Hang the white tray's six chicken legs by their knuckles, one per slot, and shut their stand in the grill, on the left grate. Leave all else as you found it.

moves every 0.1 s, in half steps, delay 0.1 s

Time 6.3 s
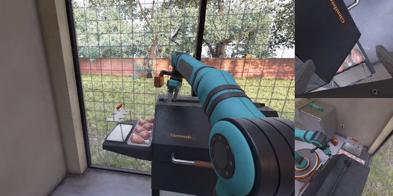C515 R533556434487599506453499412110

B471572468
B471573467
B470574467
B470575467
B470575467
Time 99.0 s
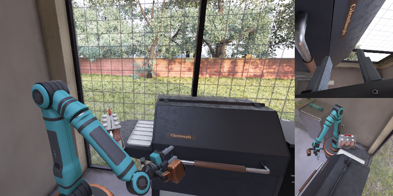C515 R538613396576487563469407518045

R549536456522530530500
R549540458521530528500
R548554462521530528500
R545566470519526526500
R530568484512518519500
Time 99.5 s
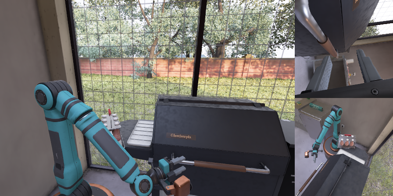C515 R549622386590496544492400505045

R516558498507510509500
R502536504
hold
R498500502
hold
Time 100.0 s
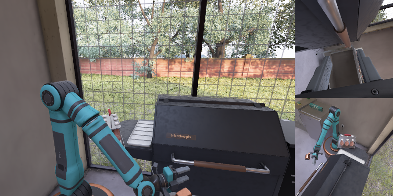C515 R553633384593500536501400499045

hold
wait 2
R498496500
hold
hold
R498496502
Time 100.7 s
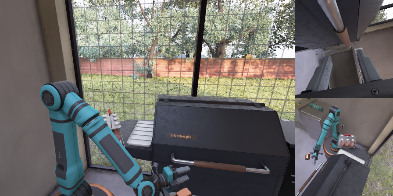C515 R553633384593501537501400499045

B497505500
B490516500
B481530500
B473541501
B469547501
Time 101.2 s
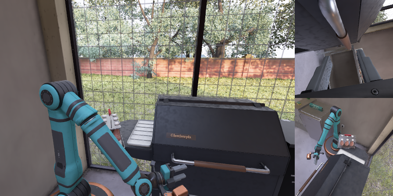C515 R547633391593501537501400499045

B469546501
B474540500
B481530500
B490516500
hold
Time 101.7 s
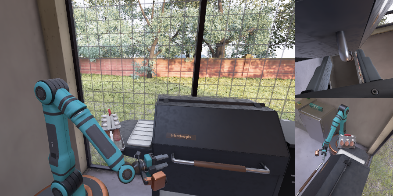C515 R528632407593501537501400500045

hold
hold
hold
R496496500
hold
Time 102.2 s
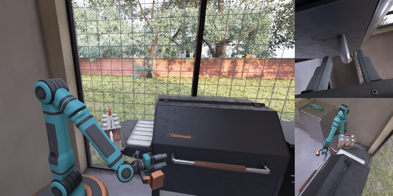C515 R529633407593501537501400499045

hold
hold
R511498505500500500497
R524498511
R538500518
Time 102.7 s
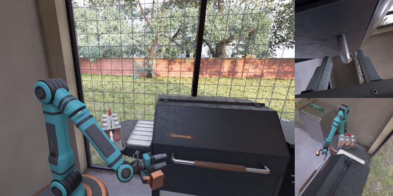C515 R529633407593501537501400499042

R547500521
R553500522
R555498524498500500500
R547498521
R534496516
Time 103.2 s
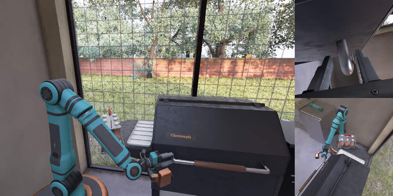C515 R541633412593501537501400500042

R517498510
hold
R500496502
R498496500500500500476
hold
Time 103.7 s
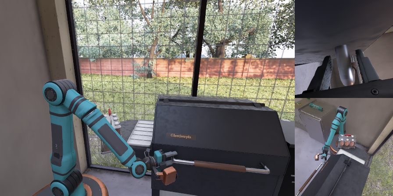C515 R544633413593501537501400500042

hold
hold
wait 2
R496476480492500501500
R491452459482500500500
R488416433470500502500
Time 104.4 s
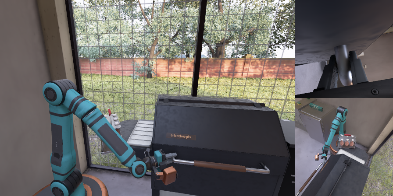C515 R544633413593503537502400502021

R486388419462500501500
R486372417458502501500
R487364423456502501500
R488358431456502501500
R489352439456500501500
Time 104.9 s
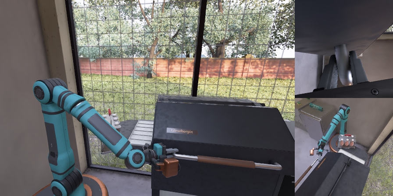C515 R542615399592514536505403525021

R490348447456500499500
R493346457456500499500
R492332465454500500500
R493330475454500500500
R494328485456500499500
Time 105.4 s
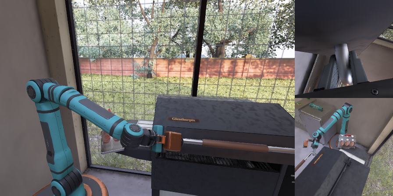C515 R540583387591529529509418556021

R496336497455500497500
R497336506455500497500
R498338514455500497500
R499340524455498497500
R500340534455498497500
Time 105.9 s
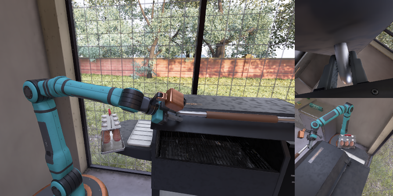C515 R540552386590539518511439579021

R501344544455498497500
R502346552455498495500
R505350562455498495500
R506354570455496495500
R507360578455496497500
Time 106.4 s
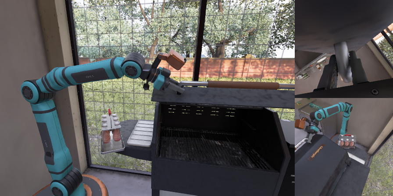C515 R541523395590543505511467594021

R508366586455496497500
R509372594455496497500
R510378602455496495500
R511386607457494495500
R511392611457494497500
